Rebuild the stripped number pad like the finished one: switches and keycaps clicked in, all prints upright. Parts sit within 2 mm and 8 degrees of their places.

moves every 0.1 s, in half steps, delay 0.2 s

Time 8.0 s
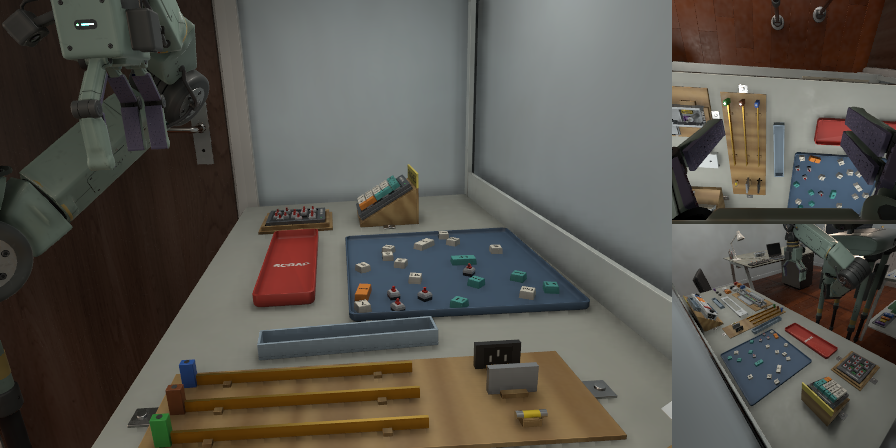C517 R442516369500600500493500600120e428499447

hold
B505499500
B518496500
B533493500
B544491500
B546491499
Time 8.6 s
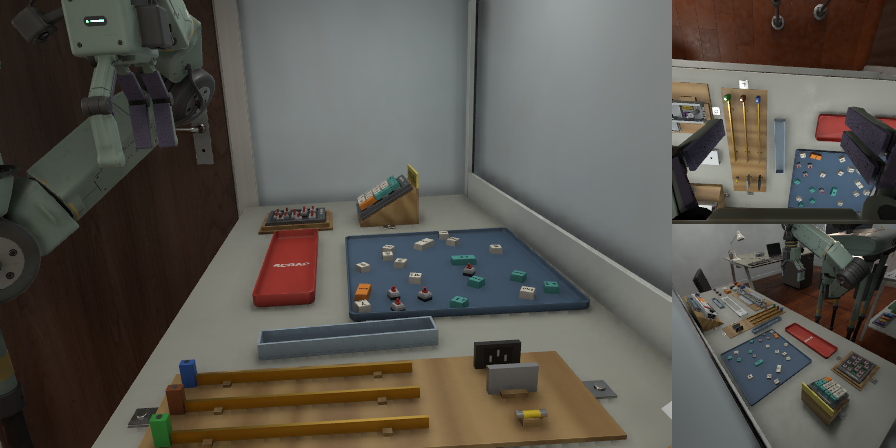C517 R446516368500600500493500600120e431499446

B541492499
B528494500
hold
hold
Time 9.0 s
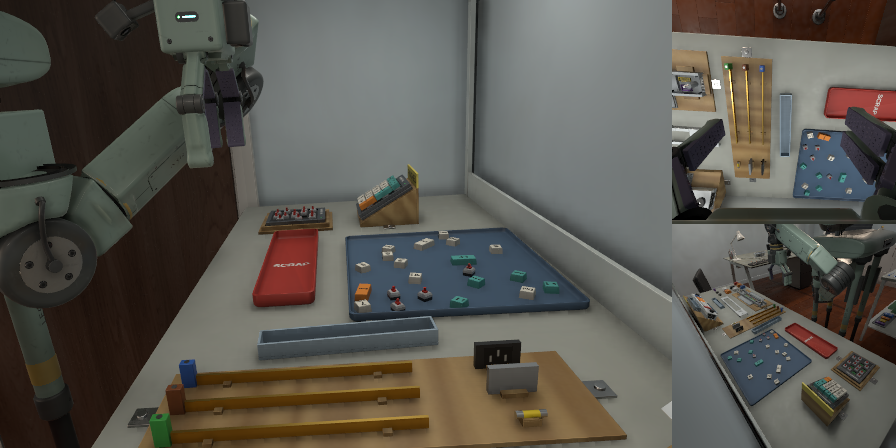C517 R466516365500600500493500600120e451499444

R498498502500500500460 B500500500
R506502503500498500460
R518504506500496500460
R531506517500494498460e495506510
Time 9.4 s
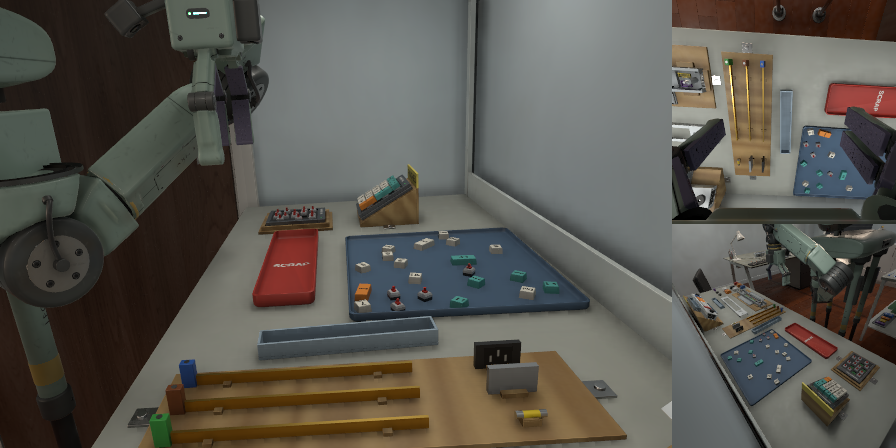C517 R467516366500600500493500600117e454499443

R548514524500490498460e493508513
R565526532500486500460e499518516
R569534534500486500460e505526516
R571540537500486498460
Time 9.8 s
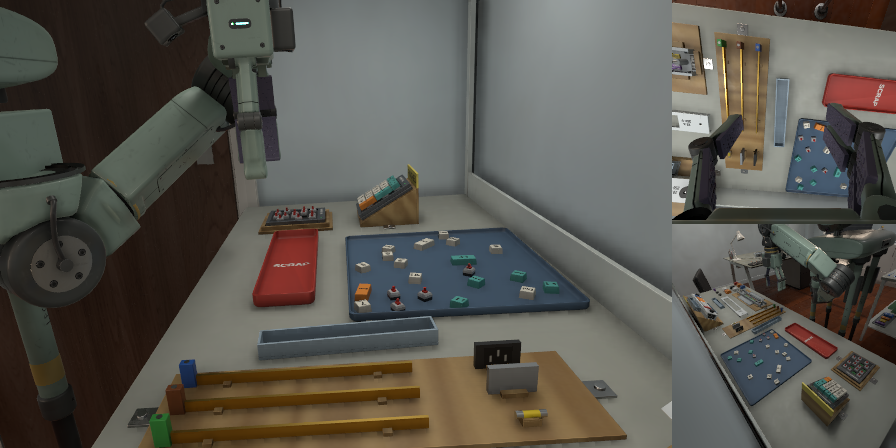C517 R476518369500600500486500599084e453500445

R573548537500484498460
R573554535500484500460
R569558532500486498460e495516514
R571564535500486498468e485502515
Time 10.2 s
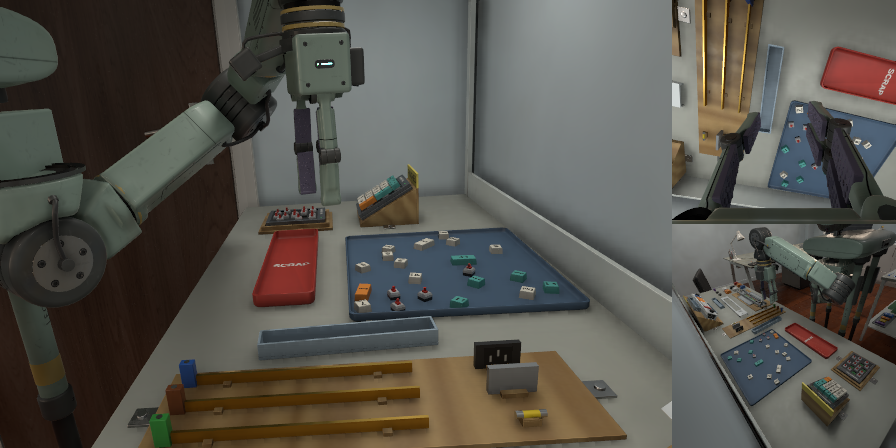C517 R492528377499600500475500597048e455507449

R567562534500486498500
R560558530500488498500
R548550522500492498500
R529532515500494498500
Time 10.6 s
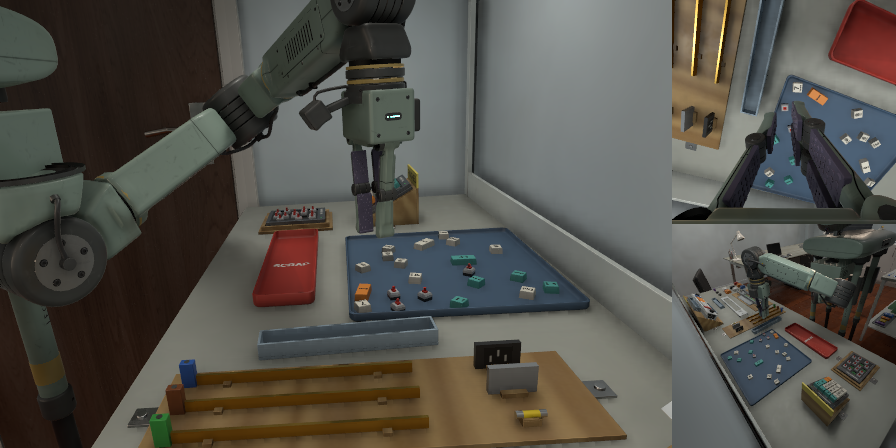C517 R507542384499600500465500594012e454511451

R513516507
R506506503
hold
hold
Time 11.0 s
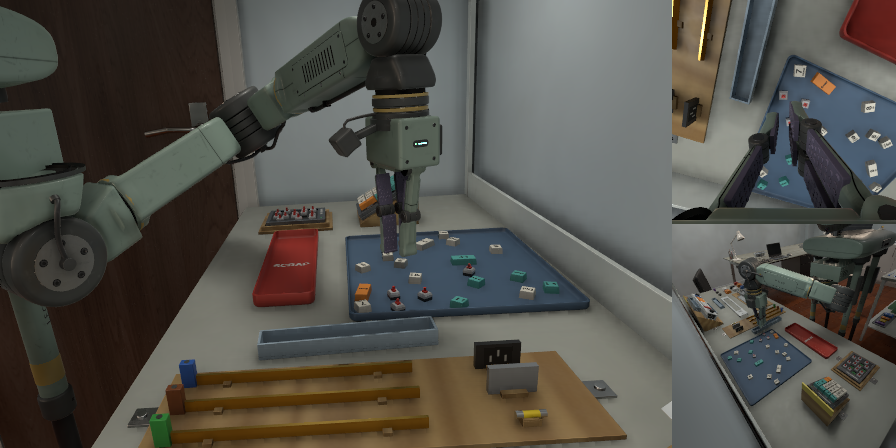C517 R512548387500600500462500592011e456515452

hold
R498502500
R496510500
R496532500500502500500
R494550499
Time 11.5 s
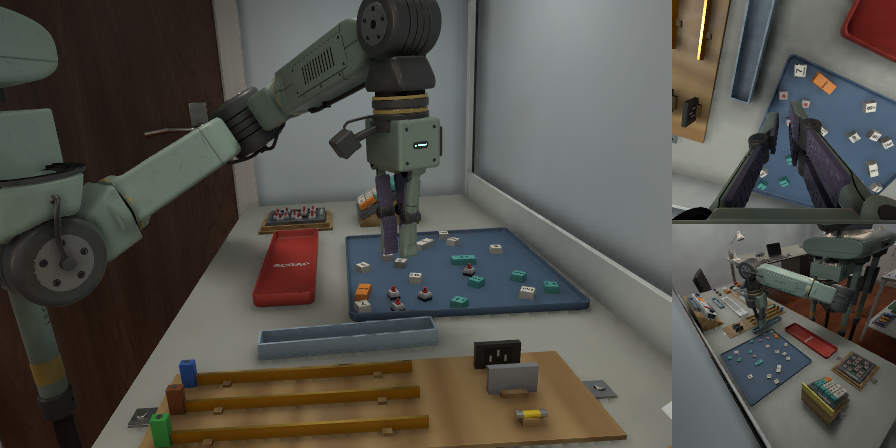C517 R512549387500600500462500592011e456515452

R496542500500502500500
R496524500
R498510500
R500504500
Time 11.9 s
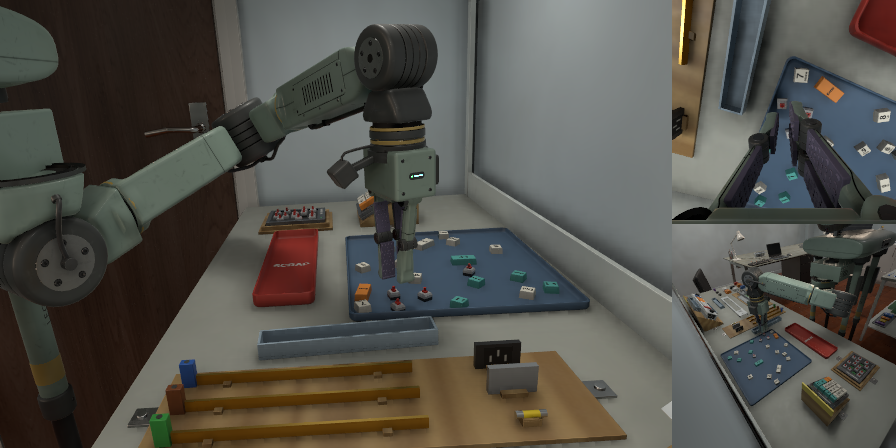C517 R511557387500600500463500593011e456519454

hold
hold
R502510498
R502520496500498500500
R502520496
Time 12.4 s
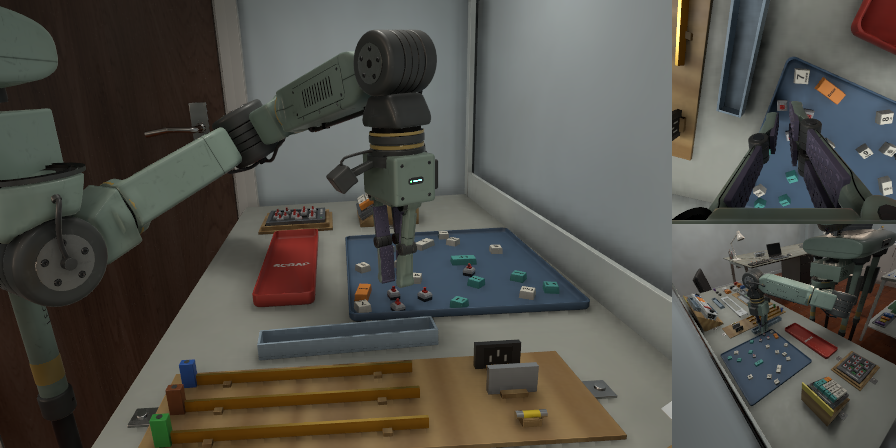C517 R511558387500600500463500593011e456520455

R500514498
R500514500
R500516500
R500512500
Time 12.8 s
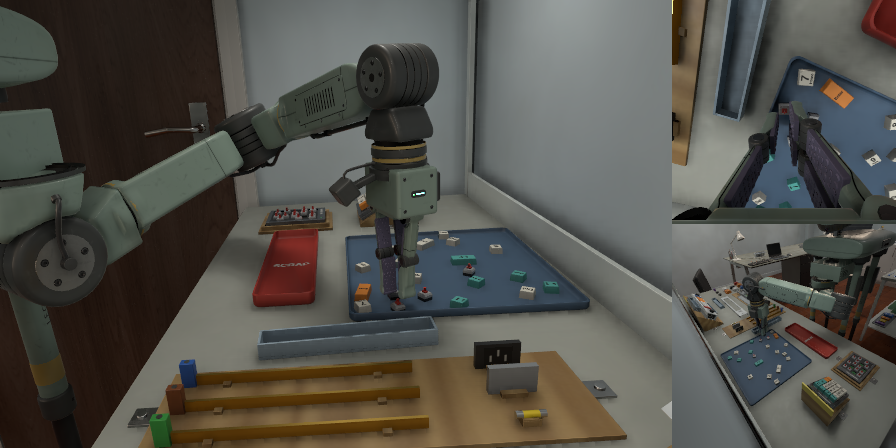C517 R512562386500600500462500593011e456522455

hold
hold
R500500500500500500489
hold
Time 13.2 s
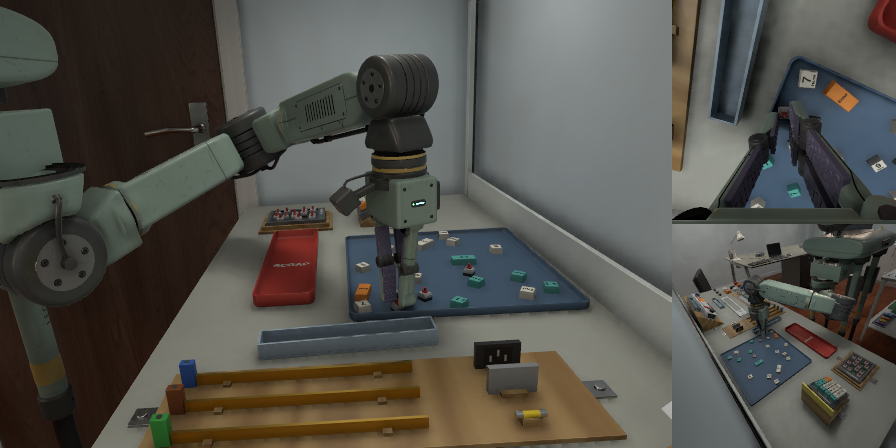C517 R512564386500600500462500593011e456523455

hold
hold
hold
hold
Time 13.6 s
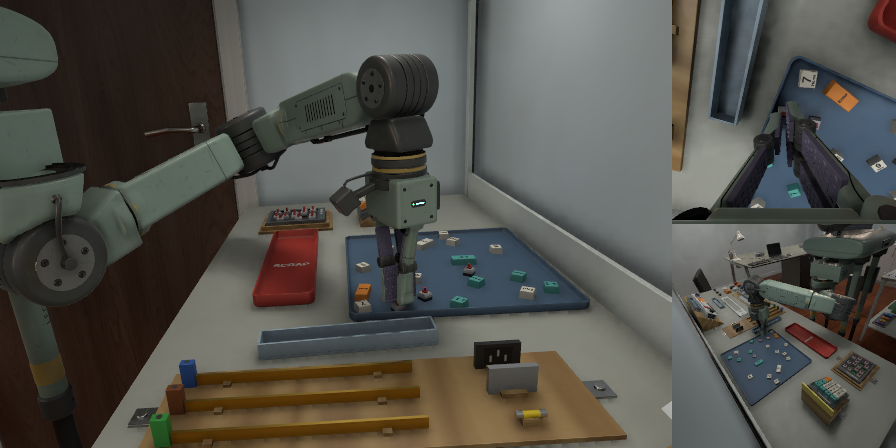C517 R512564386500600500462500593003e456523455

hold
hold
R500488500
R500474502500498500500
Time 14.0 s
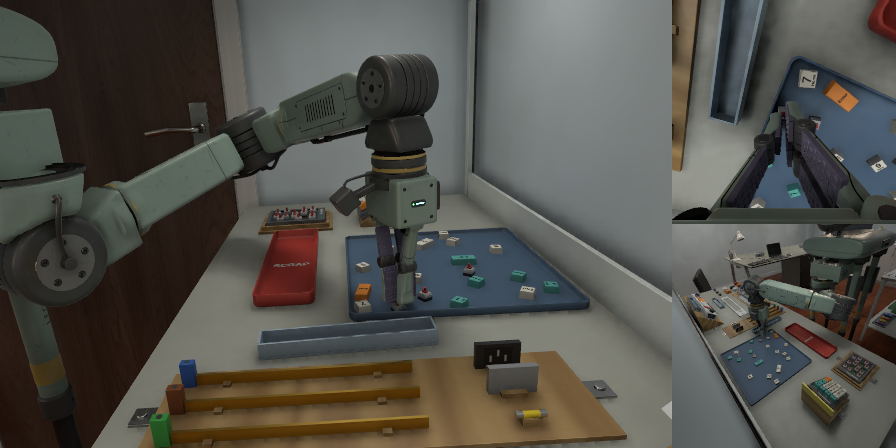C517 R512564386500600500462500593003e456523455

R495466508500494500500
R490464519500486500500
R480466546500466500500
R467470573500446500500
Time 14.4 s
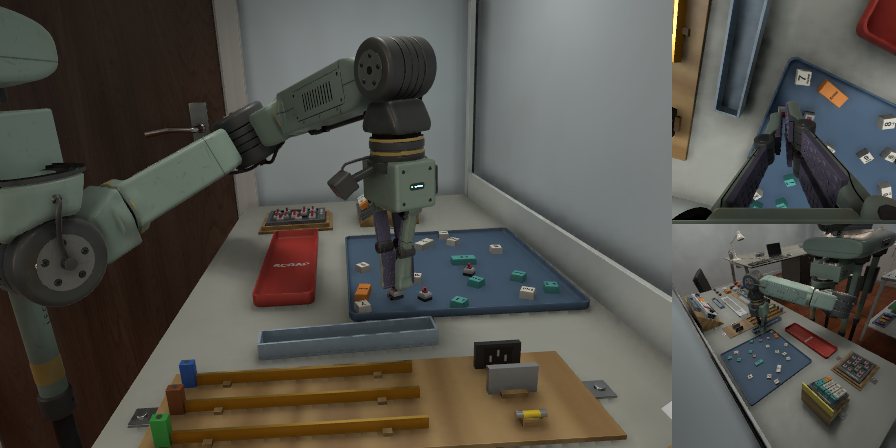C517 R511559388500600500459500591003e455521455

R458478591500434500500
R455488596500428502500e406480542
R455494600500426502500
R455498600500428502500
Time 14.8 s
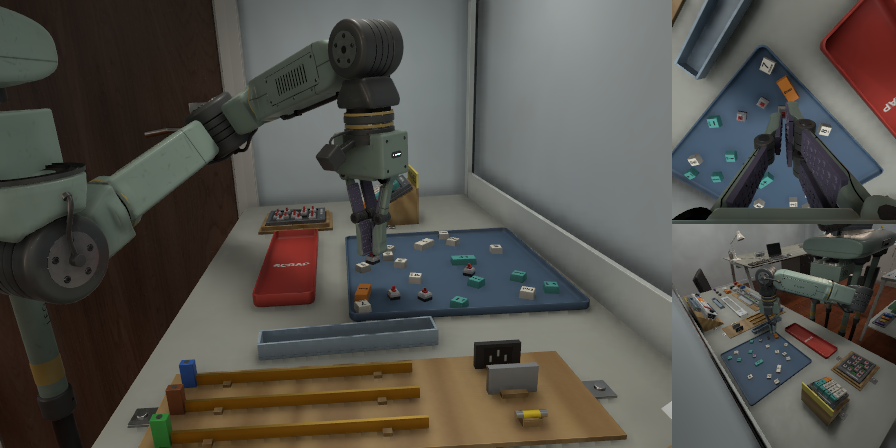C517 R504553405501600500425501566003e442516463

R453500600500426500500
R455502598502426500500
R455500598502426502500
R455500598500426502500
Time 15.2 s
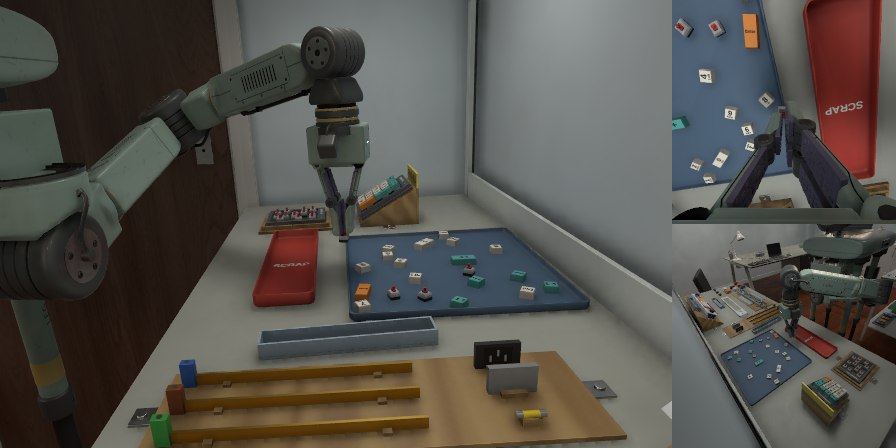C517 R493552427501600500401501514003e420514470

R453500602500426500500e414488498
R455500600500426500500e420486493
R455500600502426500500
R453500600502426500500
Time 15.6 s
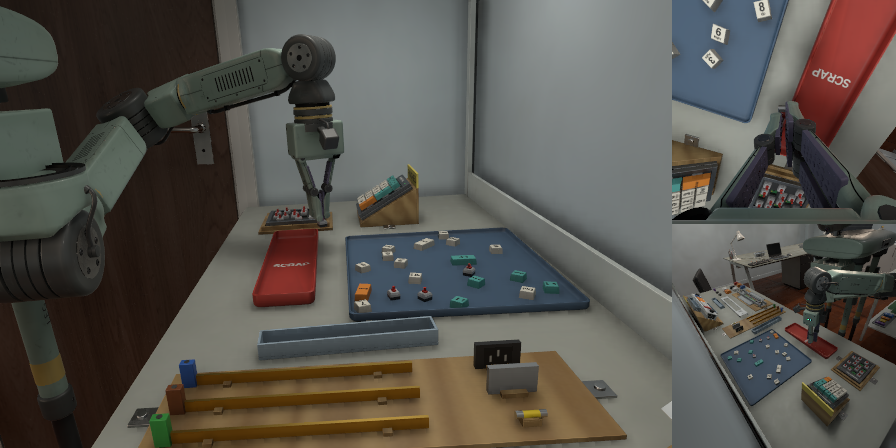C517 R483552449500600499409500458003e400513472

R453500602500424500500e448506495
R453502602500424500500e460520500
R455504598502428502500e466516499
R455506598502432502500e470502493
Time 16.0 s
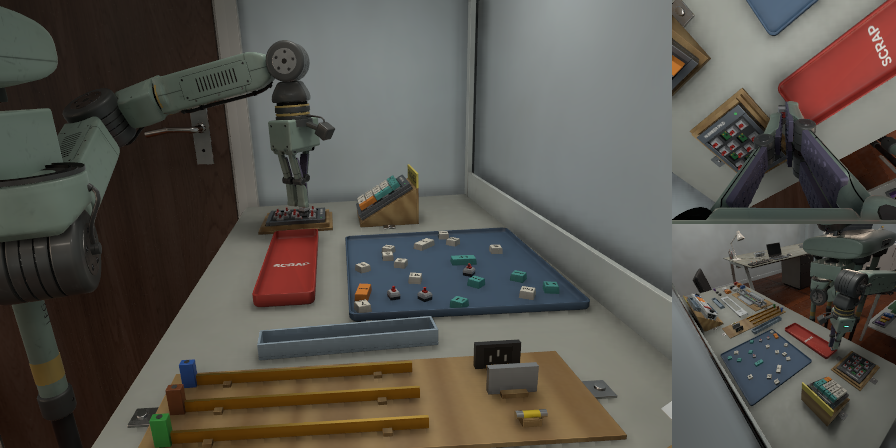C517 R473552472501600499447500415003e386512470

R460508585502442500500
R470508566502456500500
R482506543502474500500
R492504521500488500500
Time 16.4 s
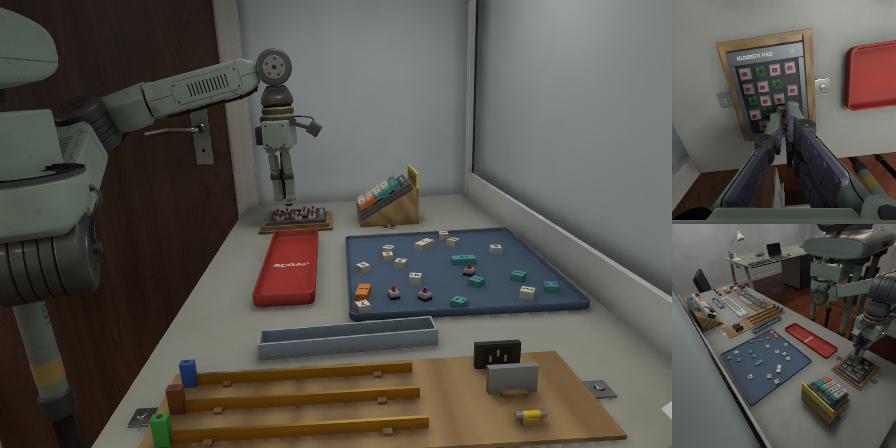C517 R464554491500600500492500400003e379514469

R497502506500496500500
hold
hold
R502500500
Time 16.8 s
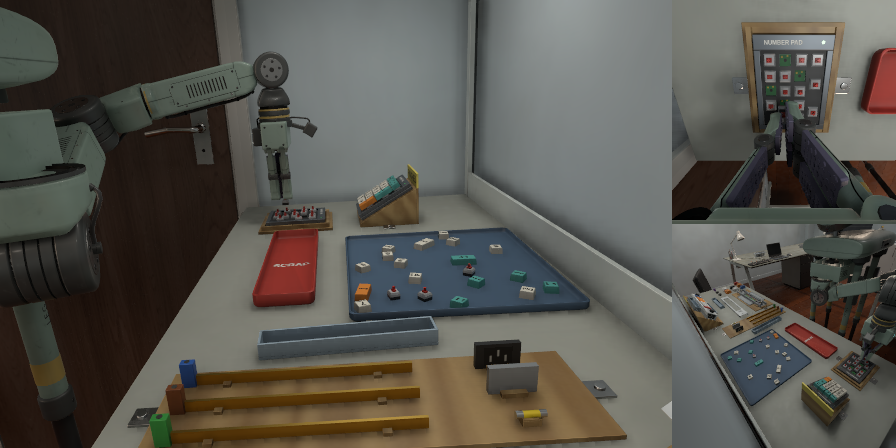C517 R462555496500600500502500400003e378514469

R502502500
R500514498
R498526496
R498526498
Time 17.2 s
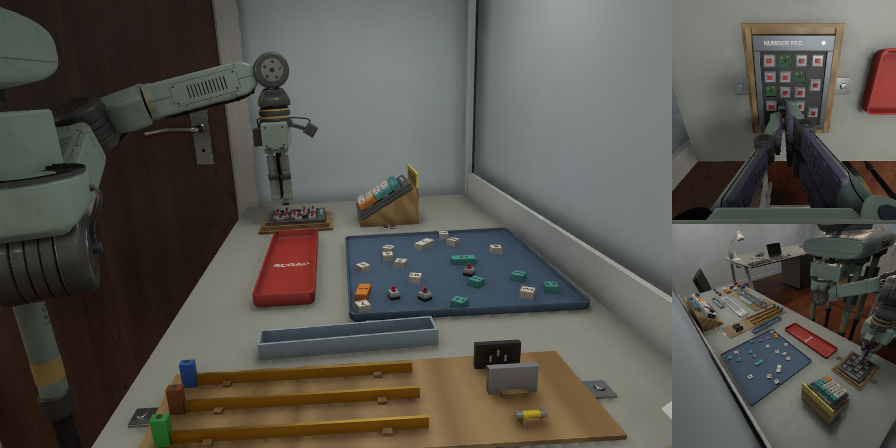C517 R463555496500600500501500400003e378514469

R498520500
R500518500
R500514500
R500508500
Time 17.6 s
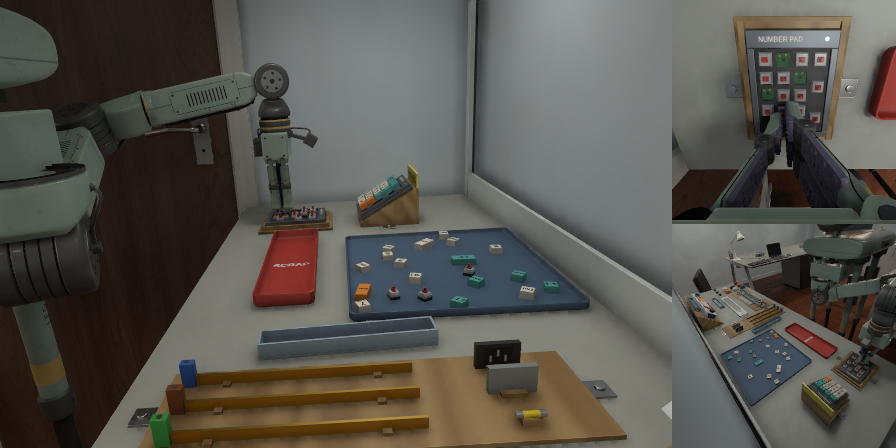C517 R462560495500600500501500400003e377516470

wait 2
R500510500
R500516500
R500526500
R500532500
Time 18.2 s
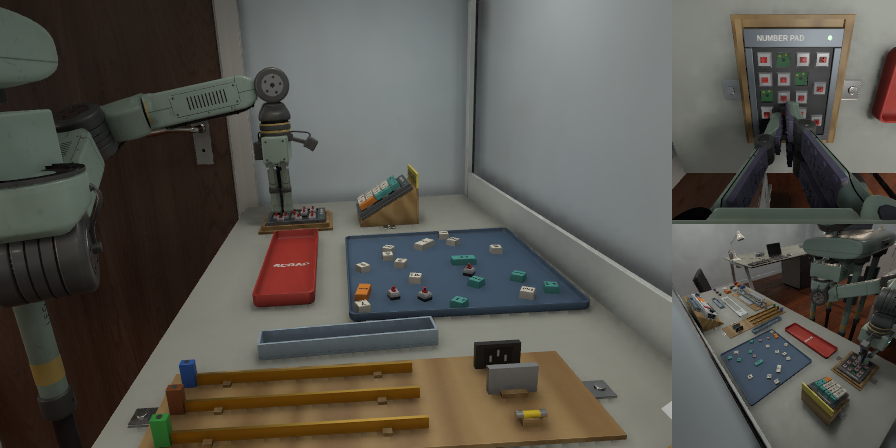C517 R462562495500600500501500400003e377517470

R500532500
hold
R500532500
hold
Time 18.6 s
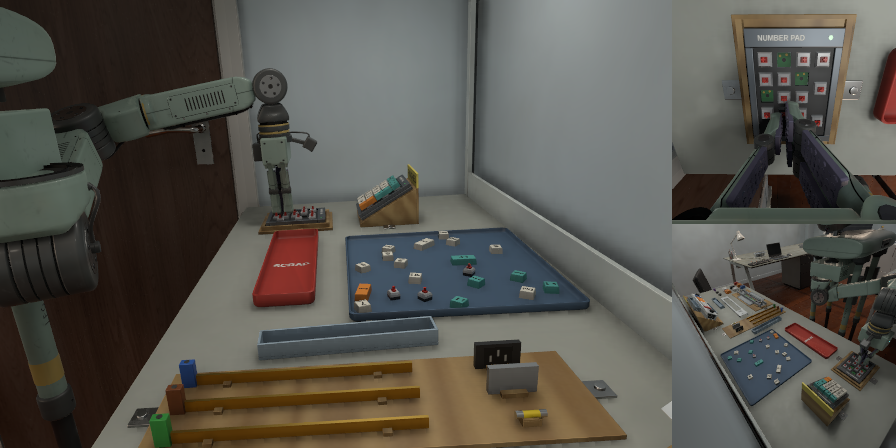C517 R462562495502600501501501400003e376518470

R500530500
R500516500
R500504500
R500502500
R500500500500500502510
R500500500500500500503
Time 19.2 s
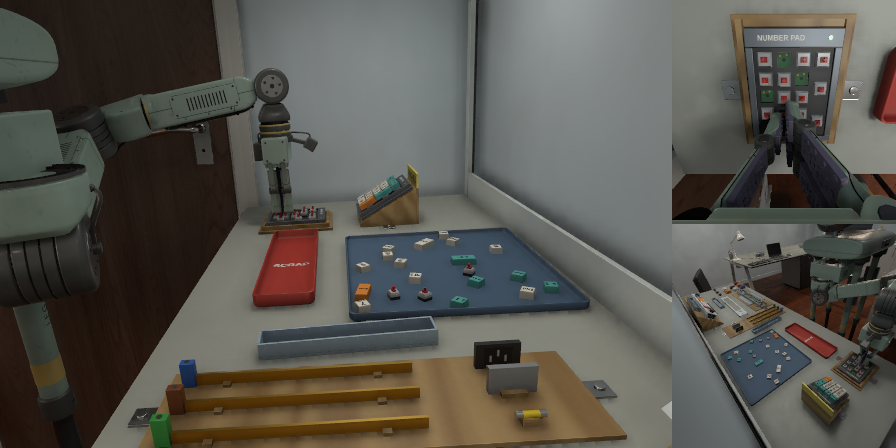C517 R462562496500600500501500400003e377517470

hold
R500490500
R500478498
R503474492500502500500
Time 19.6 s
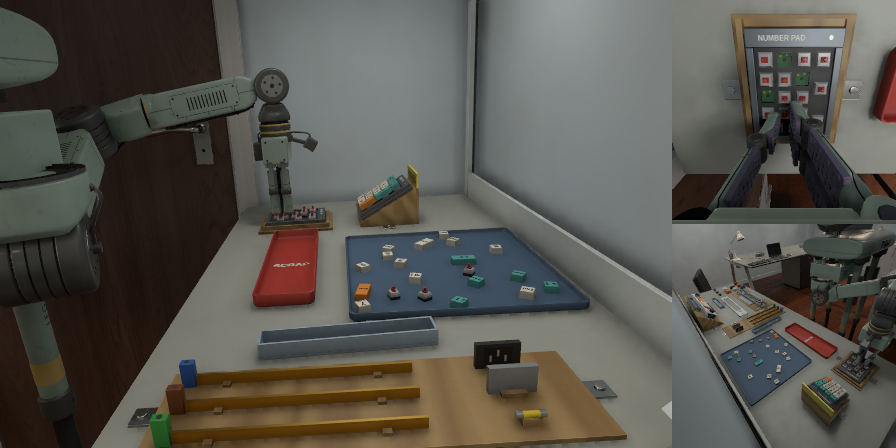C517 R462562496500600500501500400014e377517470

R508480483500508500500
R522486460500518500503
R532488435500526500500
R540492417500534500500
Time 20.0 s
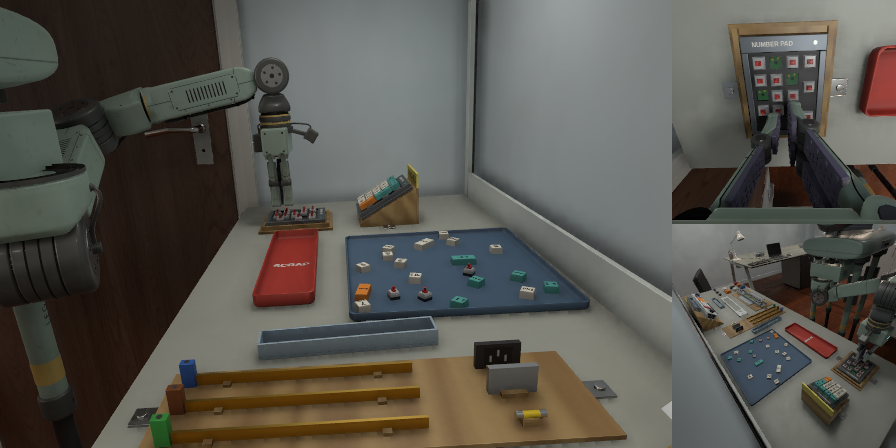C517 R464557493501600500497500400008e378515469

R544494412500538500500
R546498410500538500500
R545500408500538500500
R545500408500538500500
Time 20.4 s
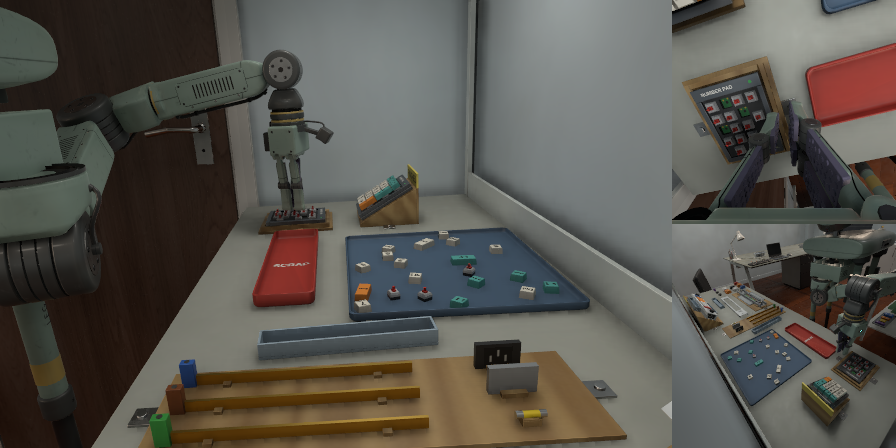C517 R472555474500600500471500404011e383514470

R544500410498538500500
R544500410498538500500
R545500408498538500500
R547500408500538500500
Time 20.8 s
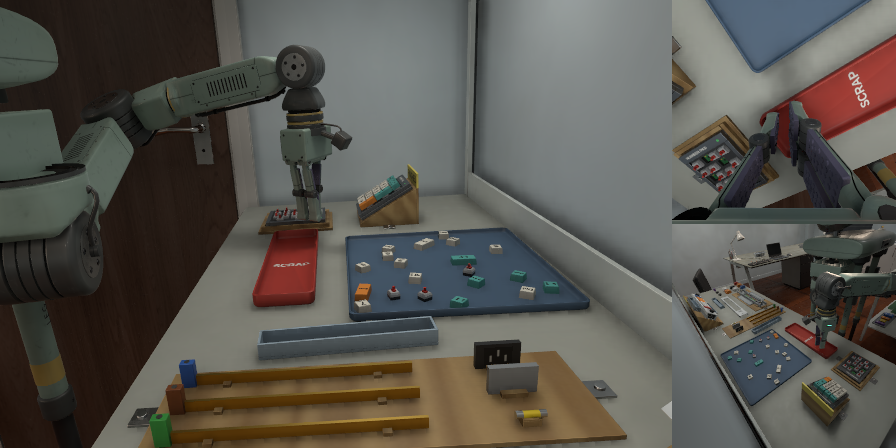C517 R482555454500600500445500416011e393513471

R546500410500538500500
R545500408498538500500
R545500408498538500500
R542502411500538500500
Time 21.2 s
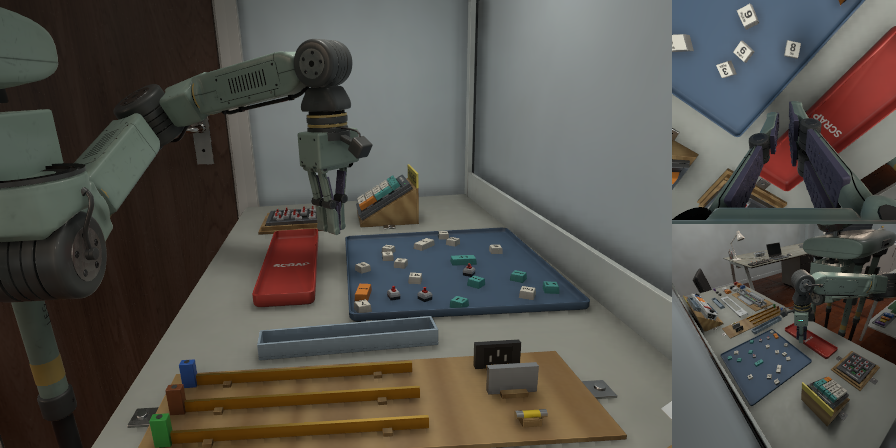C517 R492555434500600500423500436011e409511471

R544504410500538500500
R544508410498536500500
R542510413498536498500
R537512423500530498500
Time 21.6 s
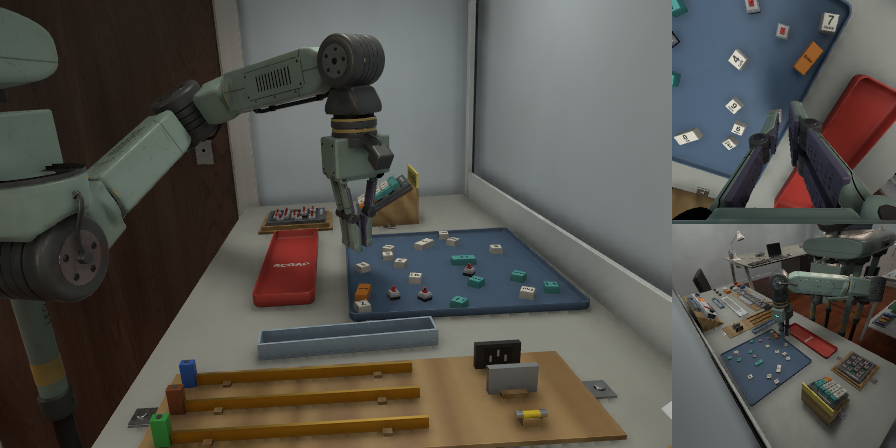C517 R501556414499600500408500461011e427511467

R530514438500522500500
R520512462498514500500
R510510483498506498500
hold
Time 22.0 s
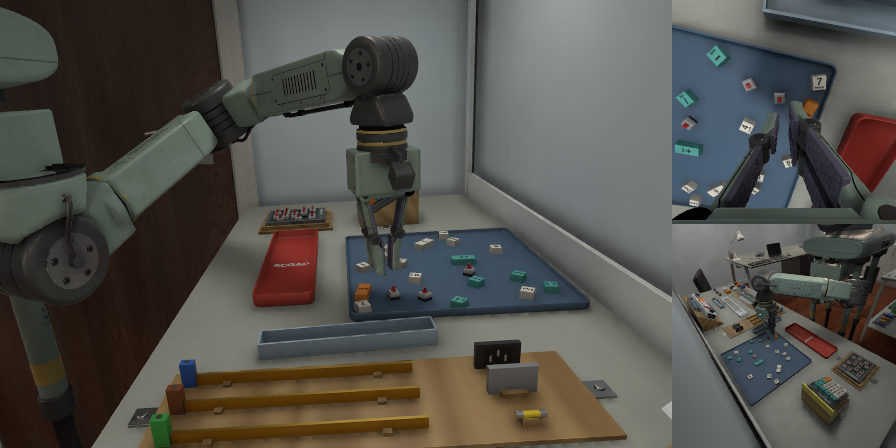C517 R508559398499600500402499480011e443511460

R500502498
R500500500500500500500
hold
hold
R504506502500498500500
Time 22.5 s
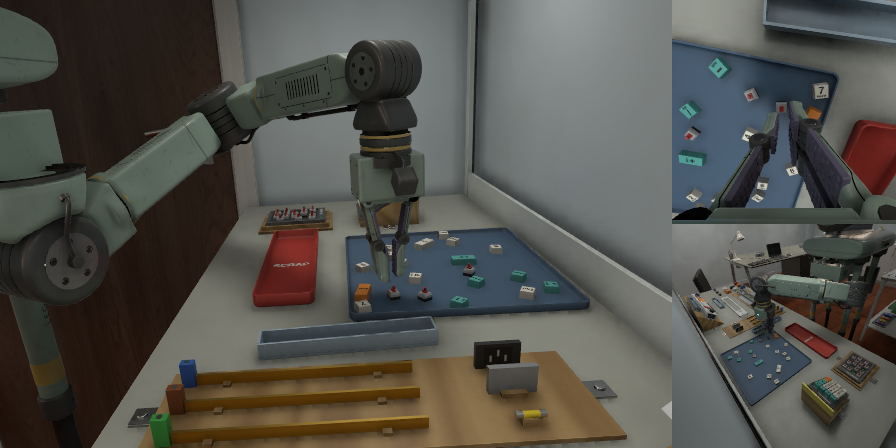C517 R509560397500600500402500482011e445512459

R506514503500494500500
R504522500
R502522500
R500514500
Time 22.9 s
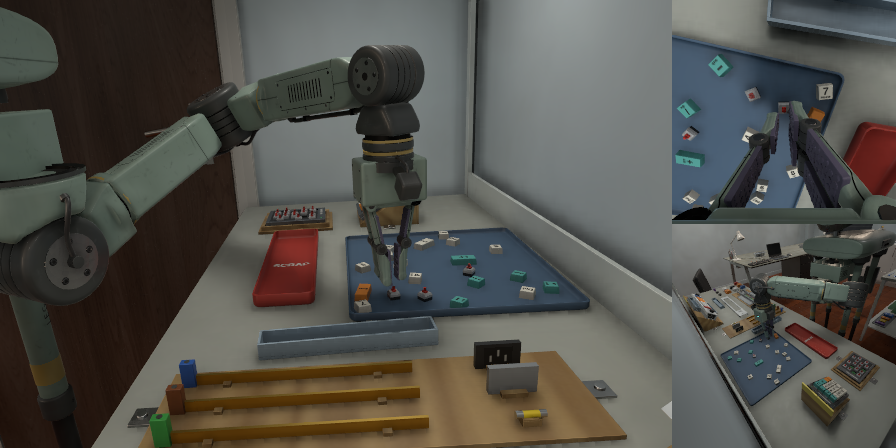C517 R510562397500600500402500479011e445513459

R500506500
hold
hold
R500500500500500500489
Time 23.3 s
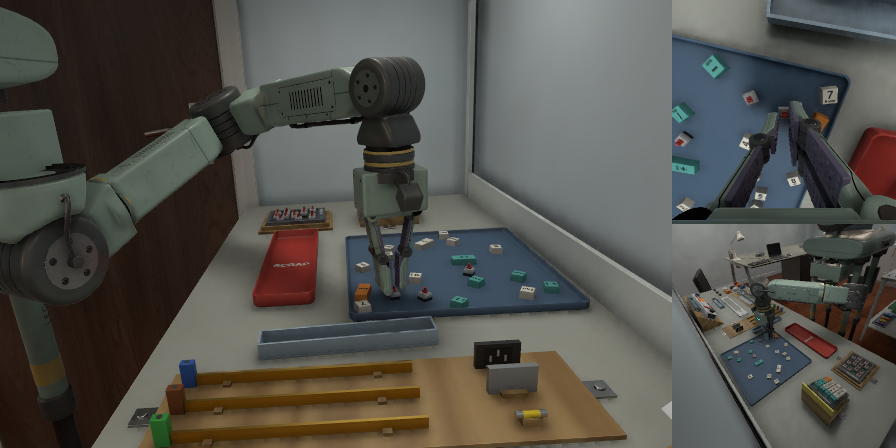C517 R510564397500600500402500479011e445514460

hold
hold
hold
hold
hold
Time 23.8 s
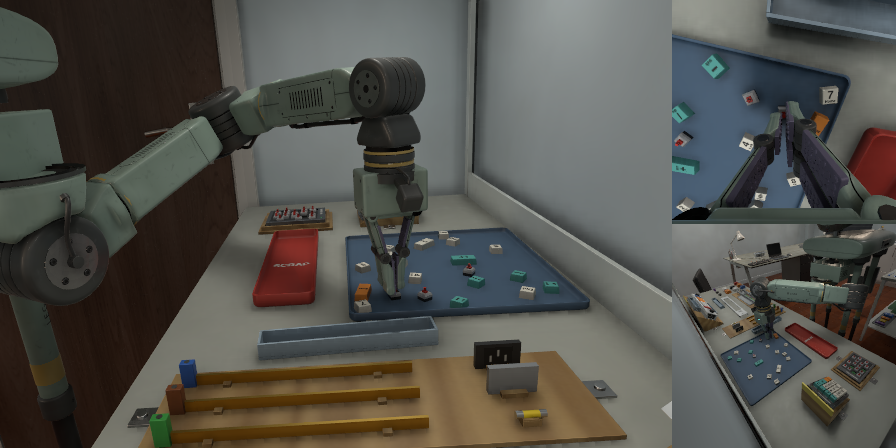C517 R510564397500600500402500479003e445514460

hold
hold
R500486500
R500474502
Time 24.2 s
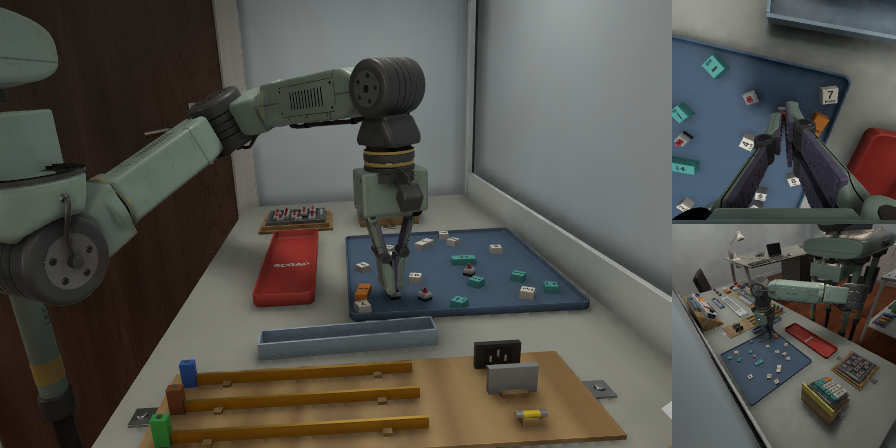C517 R510564397500600500402500479003e445514460

R495468508
R492470519
R482474543500502500500
R472476570500504500500e443498529
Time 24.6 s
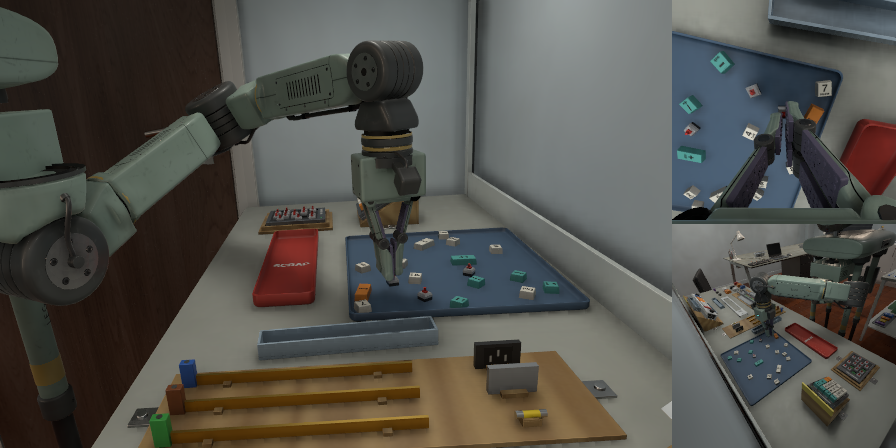C517 R509559398500600500402500479003e444512459

R464482585500506500500e430506536
R461490593500506502500e428514536
R461496599500506502500
R461500597
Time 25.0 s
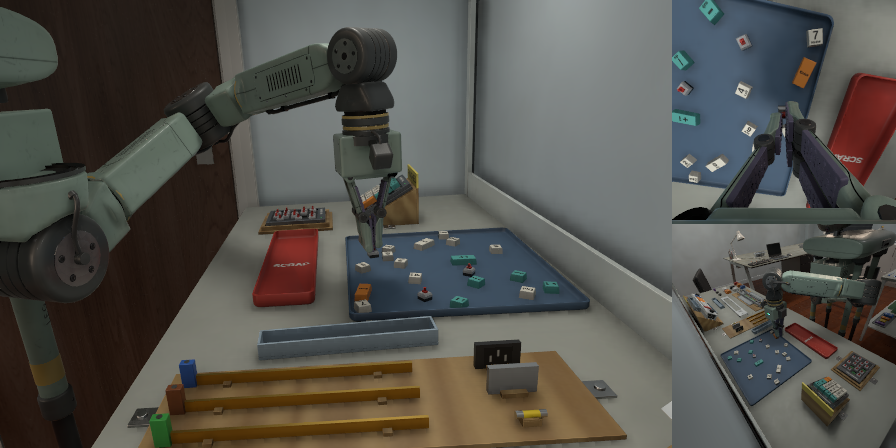C517 R503554414501600500402501483003e433512465

R461500597502504500500
R461500597502506500500
R461500597502506502500e431502510
R461500599502506502500e428486501
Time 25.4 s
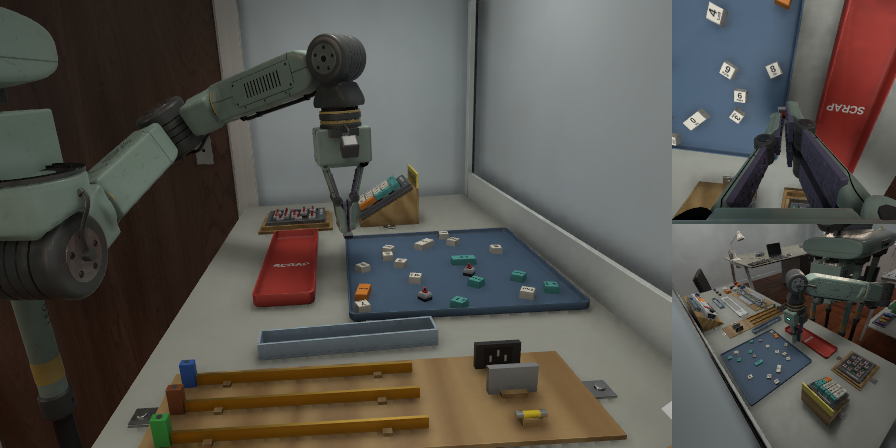C517 R495554436501600500401501486003e417517472

R461500595502506500500e436498502
R461500597500504500500e444508503
R461502597500504500500e446490495
R461500599502506500500e450488493
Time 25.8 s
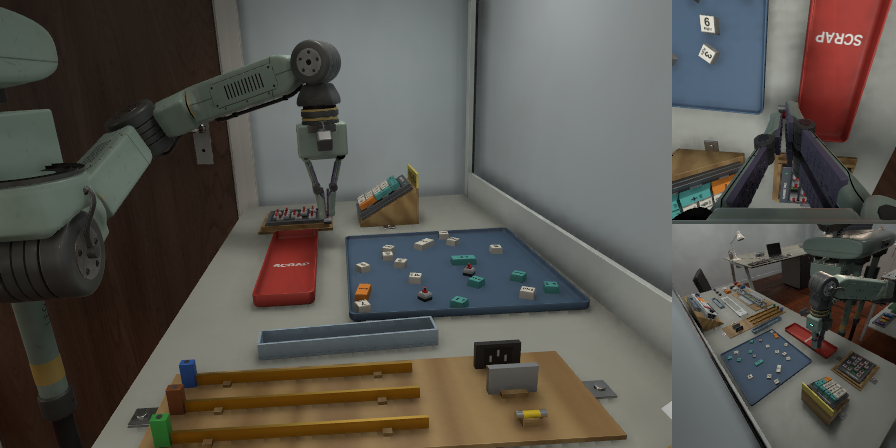C517 R486554457500600500400500491003e402518474

R461500595502506500500e462502497
R461502595502504500500
R461504595502504500500
R463506593502504500500
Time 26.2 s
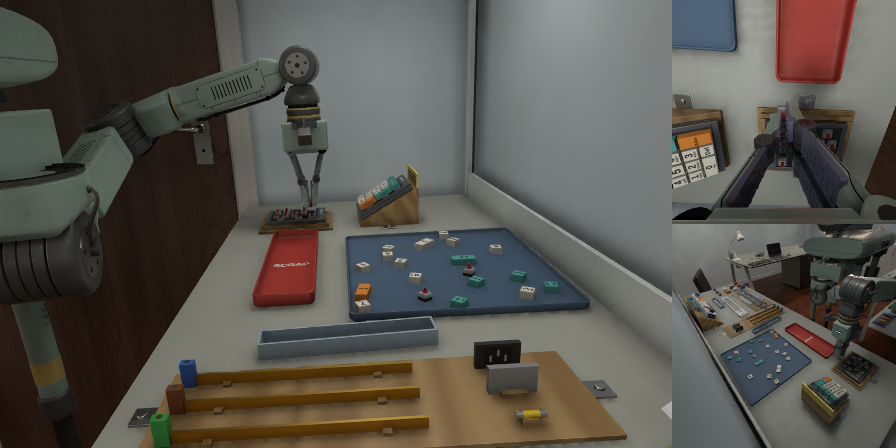C517 R478554479500600499400500495003e391517473

R468508581500504500500e484490495
R474508564e487478491
R482506541502502500500
R492506519
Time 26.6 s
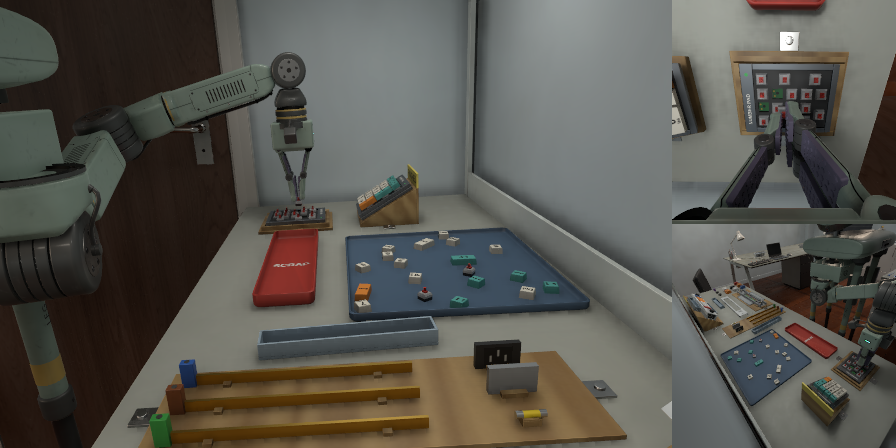C517 R470556498500600499400500498003e387519473

R499502508
hold
hold
hold
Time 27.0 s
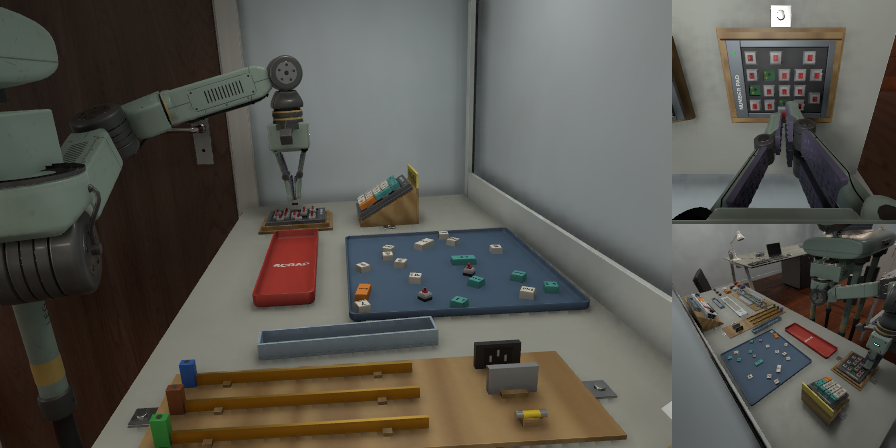C517 R469556502500600500400500498003e386518472

R500506498
R500514498
R500520498
R500520498
R498518500
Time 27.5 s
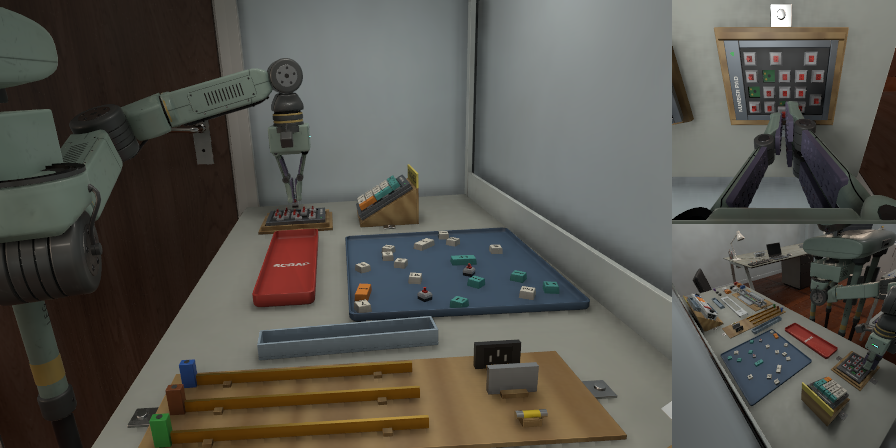C517 R469558502500600500400500499003e386518473

R500514500
R500508500
R500504500
hold
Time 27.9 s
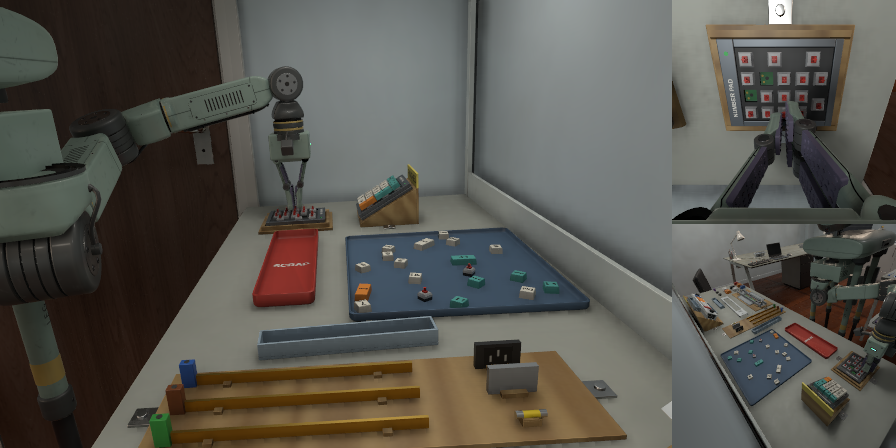C517 R469562502500600500400500498003e385520473

hold
R500510500
R500516500
R500526500
R500532500
hold
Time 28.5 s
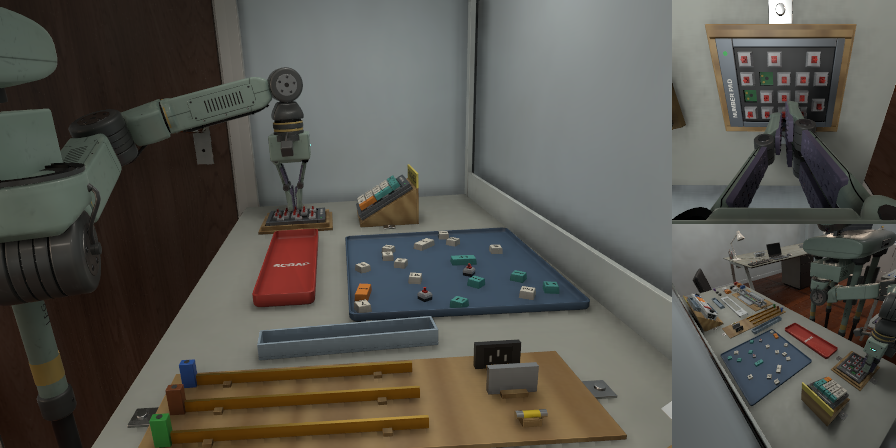C517 R468562502501600500400501498003e385521473

hold
R500518500
R500504500
R500500500
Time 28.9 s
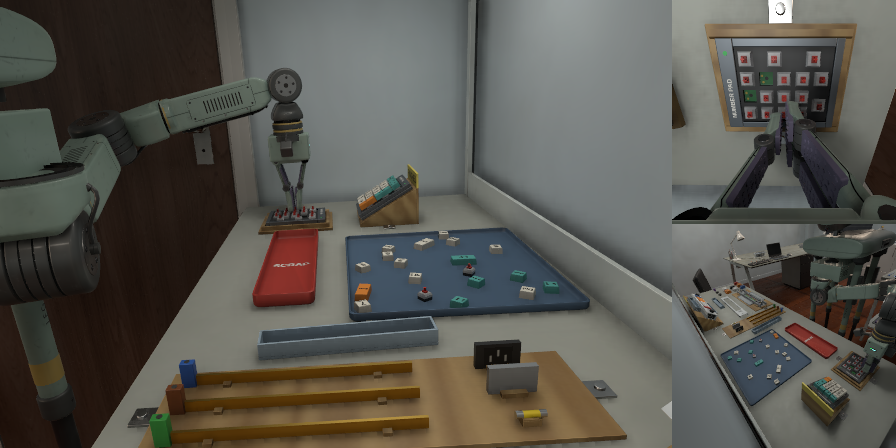C517 R468562502501600500400501498003e384521473

R500500500500500500510
R500500500500500500503
R500498500
R500488500
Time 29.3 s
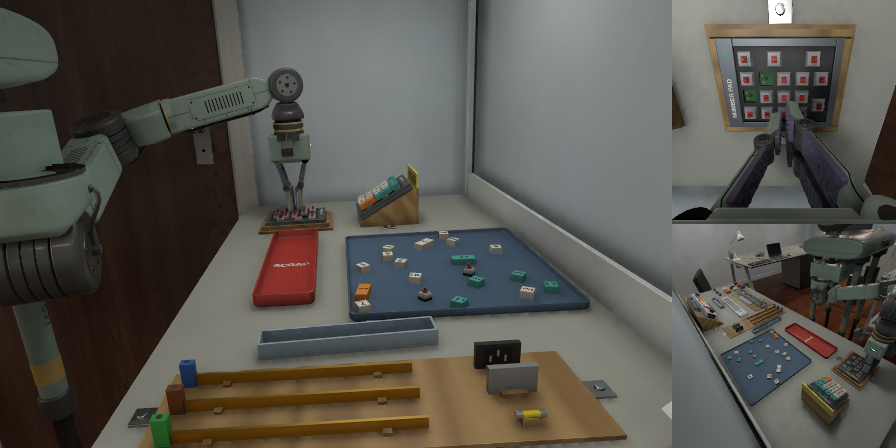C517 R468562502500600500400500498006e385521473

R502478498
R505478492500498500500
R510482483500494500503
R526484460500488500500
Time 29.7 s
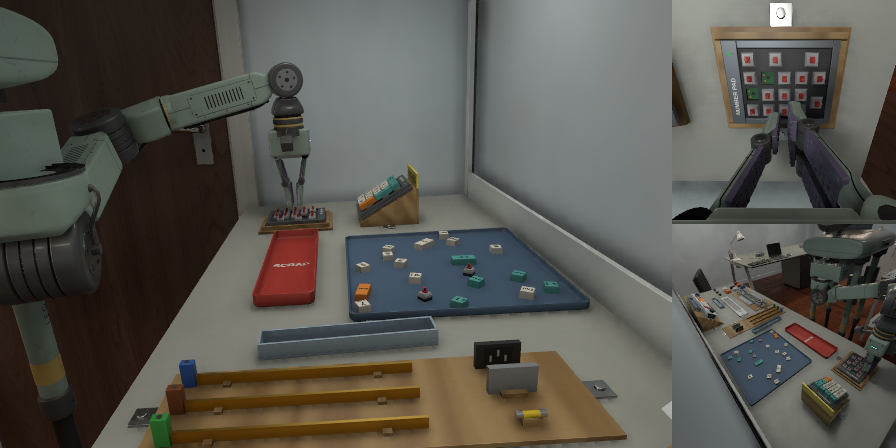C517 R469559502500600500400500498008e385520473

R540486435500482500500
R549490420500478500500
R556494415500476500500
R560498411500476500500
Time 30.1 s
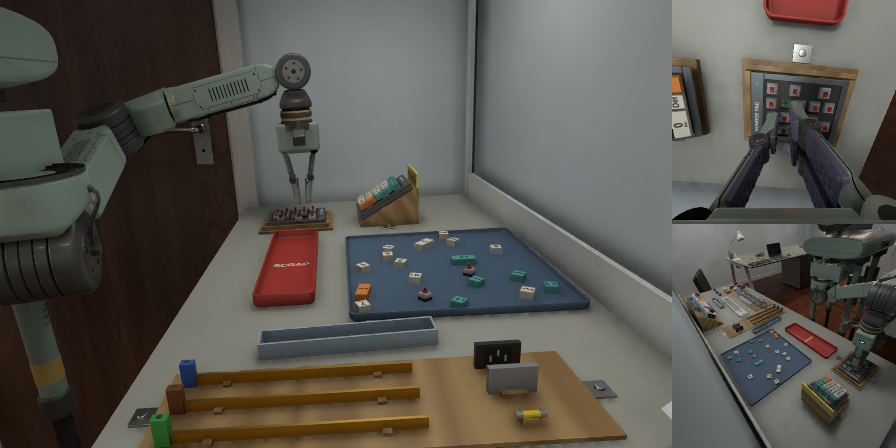C517 R475556491500600500401500487011e388516472

R560500411500476500500
R562500411498474500500e560502503
R562500413498474500500e566508504
R564502415500476500500
